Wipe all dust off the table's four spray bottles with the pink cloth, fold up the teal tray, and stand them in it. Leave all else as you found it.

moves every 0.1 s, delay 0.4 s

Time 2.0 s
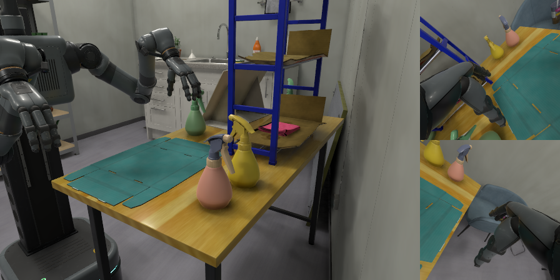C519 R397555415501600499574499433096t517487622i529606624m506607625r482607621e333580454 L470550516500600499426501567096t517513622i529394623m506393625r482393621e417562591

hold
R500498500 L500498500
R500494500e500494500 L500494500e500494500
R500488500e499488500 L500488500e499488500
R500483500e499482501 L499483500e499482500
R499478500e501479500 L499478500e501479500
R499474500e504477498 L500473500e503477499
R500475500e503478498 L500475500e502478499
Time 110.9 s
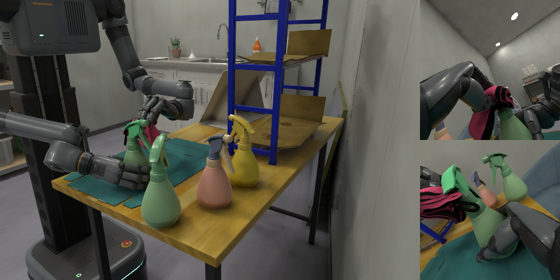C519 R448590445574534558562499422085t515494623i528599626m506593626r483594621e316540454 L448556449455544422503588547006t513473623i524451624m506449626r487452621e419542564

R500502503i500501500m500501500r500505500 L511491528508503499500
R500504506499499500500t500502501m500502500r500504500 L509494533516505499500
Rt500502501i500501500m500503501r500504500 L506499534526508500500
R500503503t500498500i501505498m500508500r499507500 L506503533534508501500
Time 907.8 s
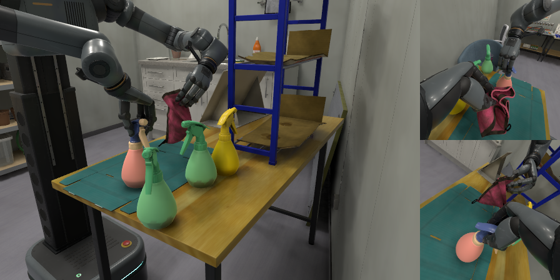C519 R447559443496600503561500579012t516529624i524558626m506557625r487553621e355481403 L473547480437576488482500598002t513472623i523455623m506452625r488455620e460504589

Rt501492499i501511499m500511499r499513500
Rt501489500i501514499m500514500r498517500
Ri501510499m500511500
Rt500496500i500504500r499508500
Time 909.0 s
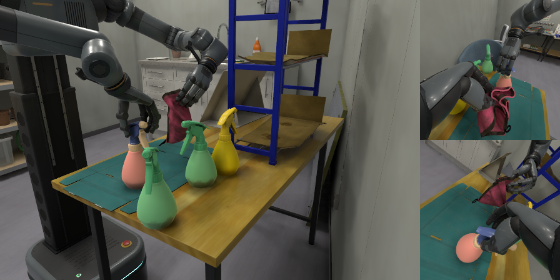C519 R447559443496600503561500580040t517518624i526575625m506575625r485575621e355481403 L473547480436576488482500598002t513472623i523455623m506452625r488455620e460504589

R500482500e500488499
hold
hold
hold
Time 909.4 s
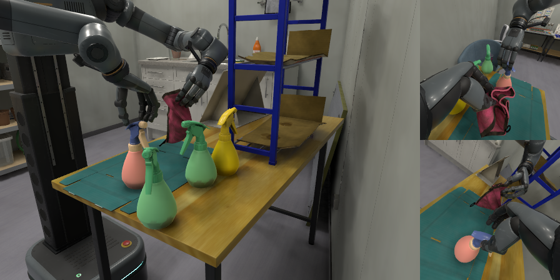C519 R447547443496600503561500579040t517519623i526575625m506575625r485575621e353475402 L473547480436576488482500598002t513472623i523455623m506452625r488455620e460504589

hold
R495494495503504506500t500498500i500502500m500502500r500502500
R490489489507509512500t500492500i501508500m500508500r499508500
R485483482511514519500t500487500i501513500m500513500r499513500
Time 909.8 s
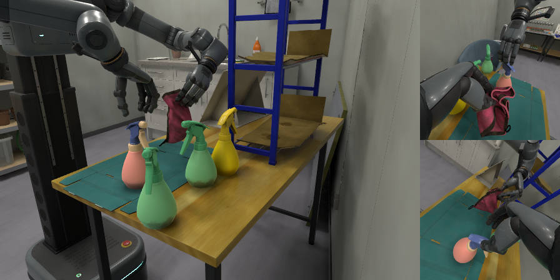C519 R447544443496600503561500579040t517519623i526575625m506575625r485575621e353473402 L473547480436576488482500598002t513472623i523455623m506452625r488455620e460504589

R480480478514517524500t500483500i502516500m500516500r499516500
R479479478515519524500t500482500i502516500m500517500r498517500
R480482480514522522500t500483499i501514500m500517500r498517500
R482487485513525519500t500487498i501510499m500514500r499511500e483491497
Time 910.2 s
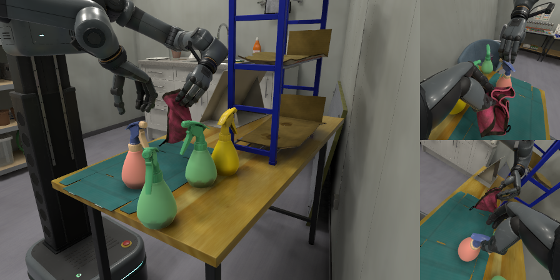C519 R444541440485598511567502574049t517514623i527580625m506580625r484580621e352472401 L473547480436576488482500598002t513472623i523455623m506452625r488455620e460504589

R484491488512528515500i501508498r499508500e476490497
R487496492510531511500e469490498 Le502497501
R489502495509533508500e466490499
R491511497509532504500t500499500
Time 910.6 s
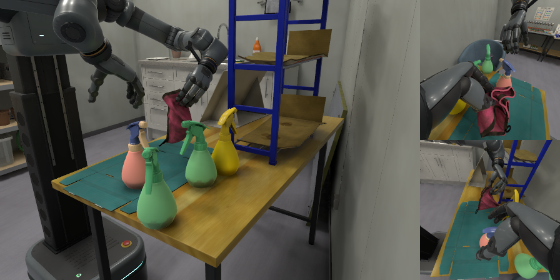C519 R435534433463586535582513556087t517495624i528598625m506599625r483599622e348470401 L473547480436576488482500598002t513472623i523455623m506452625r488455620e460504589

R493519498508529501500
R496530499508526497500
R500538500508523492500
R501546501508521490500
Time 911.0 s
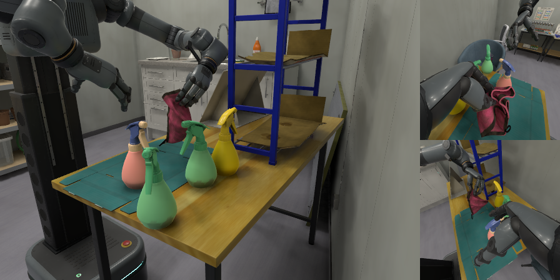C519 R430532430475570567597523512096t517488622i529606624m506607625r482607621e332465400 L473547480436576488482500598002t513472623i523455623m506452625r488455620e460503589

R502550501508521489500
R502552501507522488500
R502553502507522488500
R502552503507522488500
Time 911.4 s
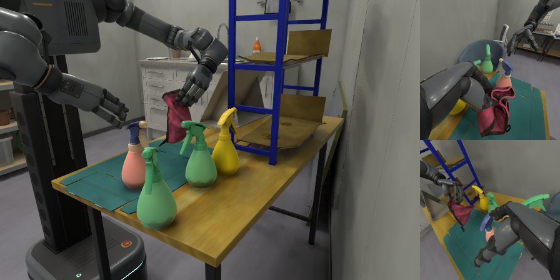C519 R430543430503562578596519481096t517487622i529606624m506607625r482607622e325469400 L473547480436576488482500598002t513472623i523455623m506452625r488455620e460503589

R502551503507521488500e472586550
R501542501506518490500e477575556
R500532500504514493500e486554550
R500517500502508496500e494528530
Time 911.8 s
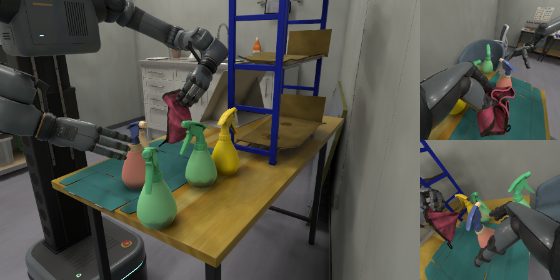C519 R433567431541547578587506450096t517487622i529606624m506607625r482607622e316500408 L473547480437576488482500598002t513472623i523455623m506452625r488455620e460503589

Re498511512
L500500500
hold
R500500500
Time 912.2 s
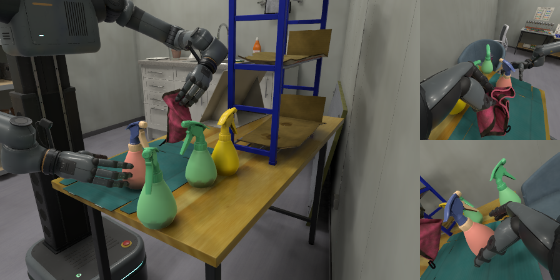C519 R434581431562535570574501433096t517487622i529606624m506607625r482607622e310521425 L473547480437576488482500598002t513472623i523455623m506452625r488455620e460503589

hold
hold
hold
hold
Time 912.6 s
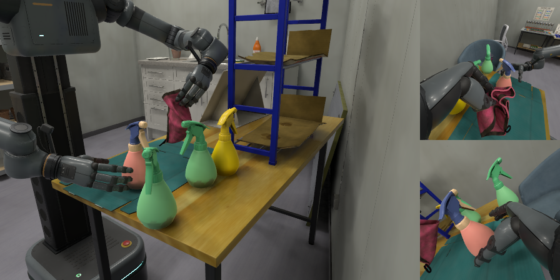C519 R434582430565534568573500431096t517487622i529606624m506607625r482607622e309523428 L473547480436576488482500598002t513472623i523455623m506452625r488455620e460503589

R505503503
R510507506
R515511510
R518512512
R519511513
R518509515
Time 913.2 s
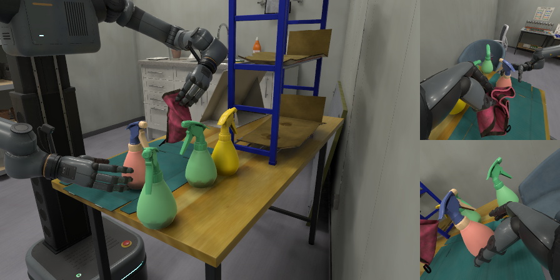C519 R435583431565534568573500431096t517487622i529606624m506607625r482607622e310524428 L473547480437576488482500598002t513472623i523455623m506452625r488455620e460503589

R516506516
R514504515
R512503512
R508502509
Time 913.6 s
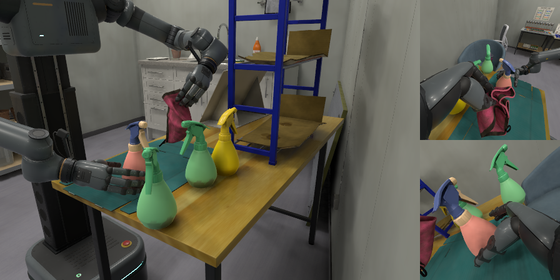C519 R443588436565533569573500431096t517487622i529606624m506607625r482607622e318530431 L473547480437576488482500598002t513472623i523455623m506452625r488455620e460503590

R504501504
Rr500500499
hold
R500501501
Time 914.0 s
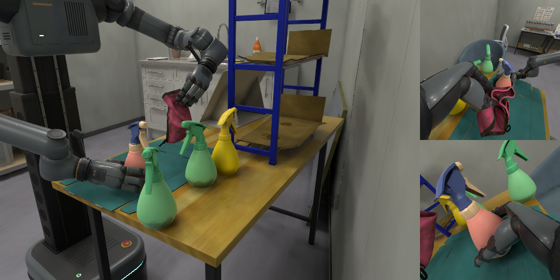C519 R449590442565534569573500431096t517487622i529606624m506607625r482607621e323532433 L473547480437576488482500598002t513472623i523455623m506452625r488455620e460503590

Rt500502501i500497501m500497500r500496500
Rt500508502i499492502m500492500r501491501
Rt500512502i499488501m500489500r501486501
Rt500501501i500501500m500489500r501487501
Ri500502499m500489500r501488500
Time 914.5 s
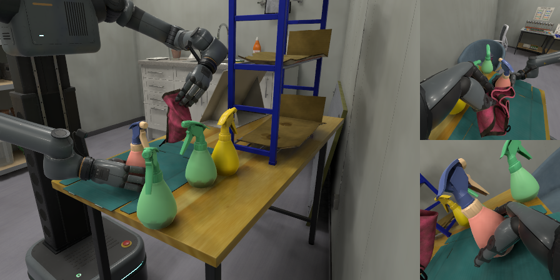C519 R449590443565534568573500431096t517487622i529606624m506607625r482608620e323532433 L473547480436576488482500598002t513472623i523455623m506452625r488455620e460503589

Rt500515504i500494502m500496500r500499500
Rt500531505i499480504m500496500r500504500
Rt501543503i498477503m500493500
Rm500492500r500498500
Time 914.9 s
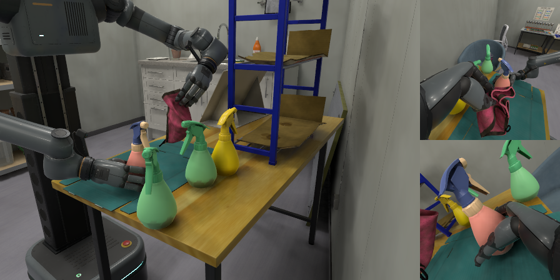C519 R449590443565534568573500431096t517488622i529603624m506598625r483594621e323532433 L473547480437576488482500598002t513472623i523455623m506452625r488455620e460503589

Rt501537502i498477503
Ri499479503m500492500r500495500
Ri499479503r500501500
Ri499479503m500492500r500503500
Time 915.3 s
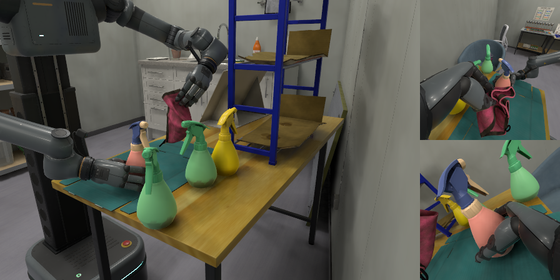C519 R449590443565534568573500431086t517495624i528600625m506595625r483596621e323531433 L473547480437576488482500598002t513472623i523455623m506452625r488455620e460503589

R500499500 L499500500499500499500
R500491499i499479503r500498500 L492501501494501496500
R500479499501500500500i499479503r500495500 L484502503488502493500
R499466499506500498500 L474503505480503490500
R497458500513499495500t504535502i499479503m500491500r500502500 L466504505475503487500t505481494i499508496m500506496
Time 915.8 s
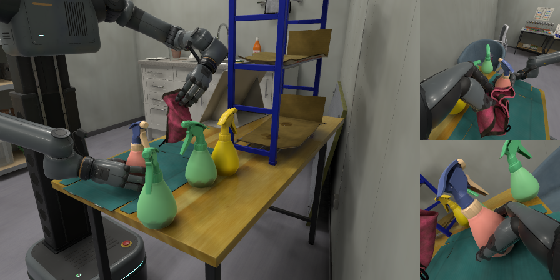C519 R449590443565534569573501431086t516495624i528600625m506595625r483593621e323531432 L473547480437576488482500598002t513472623i523455623m506452625r488455620e460503589

R497456501521497493500 L461506506471503485500t505477493i499510495m500507496
R498458501528496492500e489511517 L461505506470504485500t506474491i499513494m500508495r500501500
R501460501534496492500t505535502r500497500e493517525 L466503505470503485500t506471489i499514493m500509495r500501499
R504460502537497493500e500518525 L472499503470501485500t506468487i499516492m500510494r500502499
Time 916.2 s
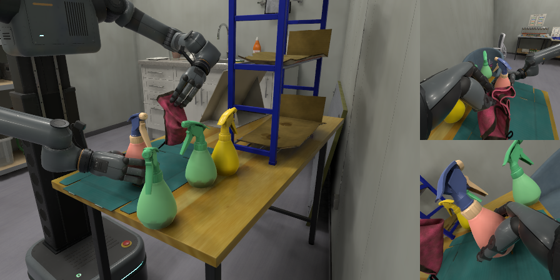C519 R449579443565528571573504431085t514495624i528599626m506595625r483592621e319526426 L465548481446579472487524596002t514472623i523454623m506452625r488455620e451507600

R507459503538496494500e504517524 L481492502470498487500t506465485i498519490m500511493
R509460504537496495500t505535502r500503500e507516524 L490485500471496489500t506466485
R509461504536496495500e508514523 L500477498472493490500
R509461505536496495500e508515525 L508471496472492492500
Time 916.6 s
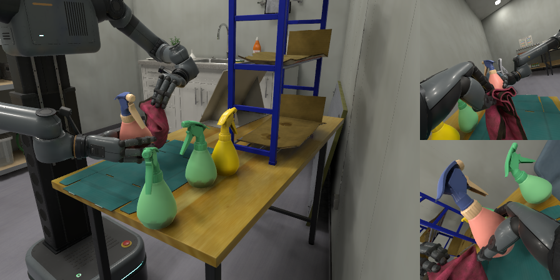C519 R449560444562488578578524442085t515495624i528599626m506595625r483593621e317531434 L450549482462571440501565576001t514470623i523453624m506452625r488456619e429521607

R509461505536496495500m500492500r500495500e508515528 L513467495472491493500
R509463505535496496500e508513528 L515467494474490494500
R507469505528497497500r500497500e507509524 L513472495478491496500
R505477504520498497500t503535502r500504500e505506516 L510479496483494497500t505471488i498519490m500512493
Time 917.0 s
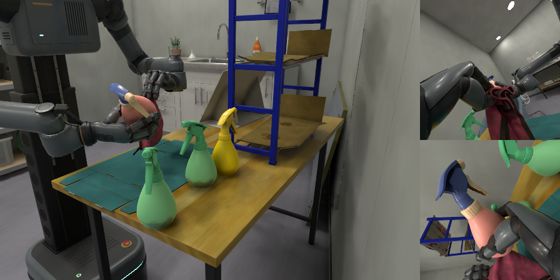C519 R452541445555444563583544467085t517495624i528599626m506595625r483595621e320537444 L448540481479544413509590543001t515469623i524453624m506451625r488457619e409534601

R502487502511499498500 L505488497491497498500t505474490i499518491m500511494r500499500
Lt504481494i499514494m500509495r500498501
R500500500t501540500i498477501m500490499r500495500 Lt503487496i499511495m500507496
hold
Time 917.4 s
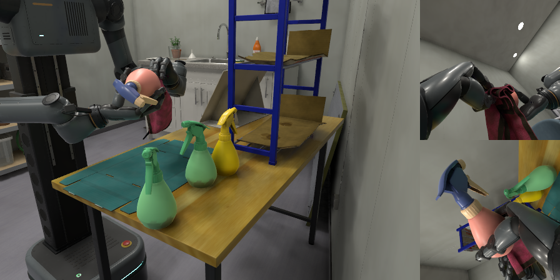C519 R455525446548419533587549494085t517495624i528599626m506595625r483592621e322541454 L454526479494511401513599510001t515468622i524452624m506451626r488457619e401541588

Lt503486496
Ri499483501r500495500
hold
hold
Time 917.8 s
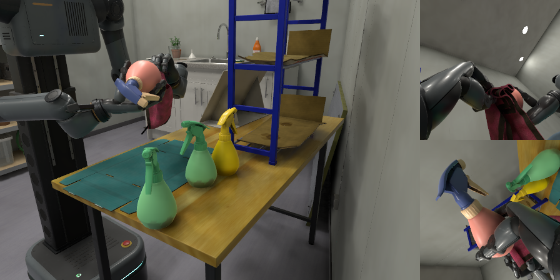C519 R455523446547417529587548497084t516496624i528598626m506595625r483594621e322542454 L455524478495507400514599506001t515469622i524452624m506451626r488456619e400541587

hold
hold
hold
hold
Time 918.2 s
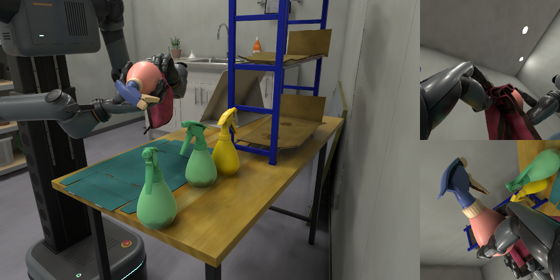C519 R455523446547417529587548497079t516500625i528593626m506597625r483593621e323542454 L455524478495507400514599506002t515469622i524451624m506451626r488455620e400541587

hold
hold
L501495487500502499500
L501490475501504499500
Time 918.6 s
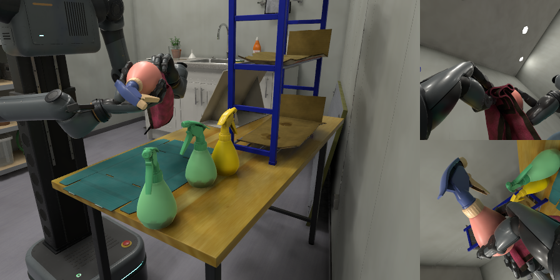C519 R455523446547417529587548497079t516500625i528593626m506597625r483593621e323542454 L455524478495507400514599506002t515469622i524451624m506451626r488455620e400541587

Rt502536499i499482501m500487500 L501490472t503484496i499512495m500507496
L501493475t504480494i499514494m500508495
Rt502537498 L499495481t504481494i499513494
L499496487t503485496i499510495m500507496
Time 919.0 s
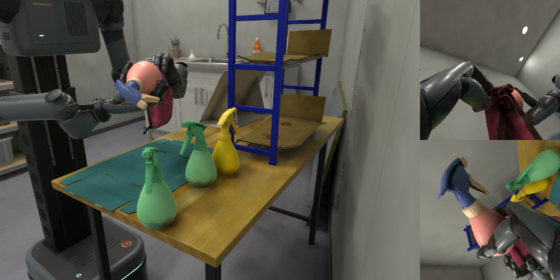C519 R455523447547417529587548497079t516500625i528593626m506597625r483593621e323542454 L455522475493507400515599506002t515469622i524451624m506451626r488455620e404542584

L499498493i499510496
Ri499482500m500486499
hold
L500500500
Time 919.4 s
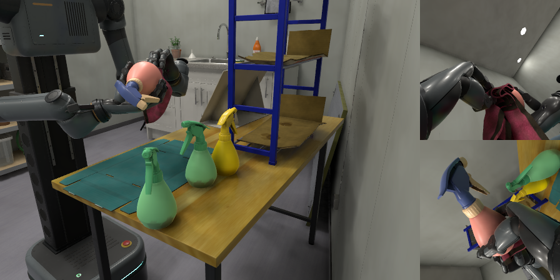C519 R455523446547417529587548497078t516500624i528593626m506597625r483593621e323542454 L456520465491508401515599507001t515470623i524452624m506451625r488455620e408543579

Rt502537497i499482500m500485499
hold
L497495499
Rt502537496i499481500m500484499 L493489499
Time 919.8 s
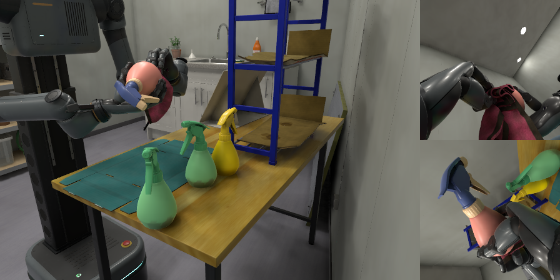C519 R455523446547417529587548497077t516501624i528592625m506597624r483593621e323542454 L456519464492508401515599507002t515469623i524452624m506451625r488455620e408543578

L486490499
L481496500
Rt502538496i499480499m500483499 L481505501
L485515501
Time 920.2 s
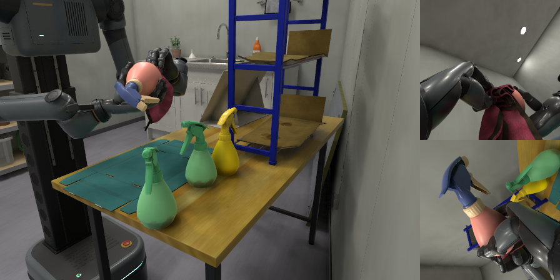C519 R455523446547417529587548497076t517502624i528591625m506597624r483593621e323542454 L455518464492508401515599507002t515469623i524452624m506451625r488455620e408543579

L496521500
Rt502538495i498479499m500482499 L508523499t504483495i499512495m500508496
L519516498t504479493i499514493m500509495
L526506497t504476491i499516492r500501500
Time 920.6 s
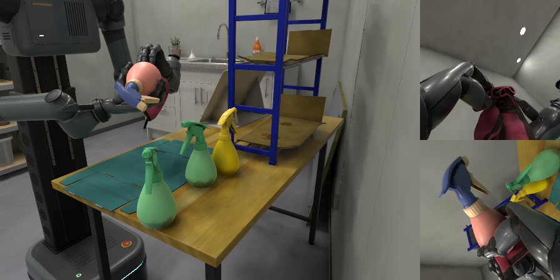C519 R455523446547417529587548497075t517502624i528591625m506597624r483593621e323542454 L448518464492508401515599507002t515469623i524452624m506451625r488455620e402543581

Rt502539495i498478499m500480499r500494500 L525491496t505472489i499518491m500511494r500501499
L520478496t505470487i498520490m500512493r500502499
L506471497t506468486i498522489m500513493
L489470498
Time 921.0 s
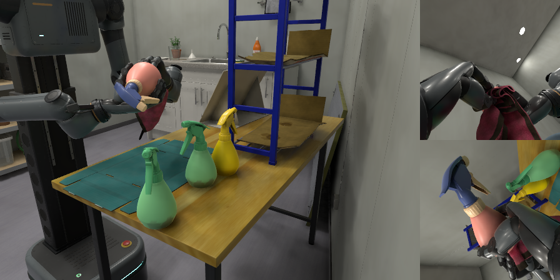C519 R455523446547417529587548497074t517503623i528590625m506597624r483593621e323542454 L452526464492508401515599506001t515469623i524451624m506451625r488455620e405544577

L476481500
L469495501
L472511502500500500500
L481524502
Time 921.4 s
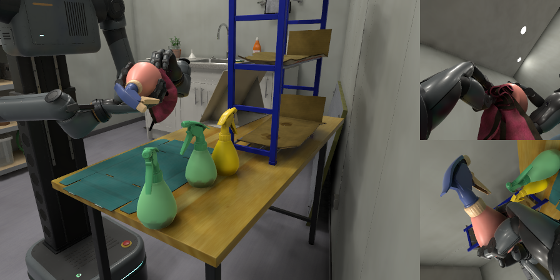C519 R455523446547417529587548497074t517502623i528590625m506596624r483593621e323542454 L457517462492508401515599507001t515469622i524452624m506451625r488457619e409543577

L496530501
L512530500
L524519497
L531505496
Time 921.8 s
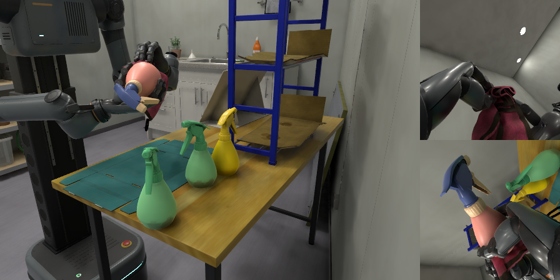C519 R455523446547417529587548497074t517503623i528590625m506596624r483593621e323542454 L446517463492508401515599507001t515469622i524452624m506451626r488457619e400543580

L529489496
L520476495
L504471496
L488473498
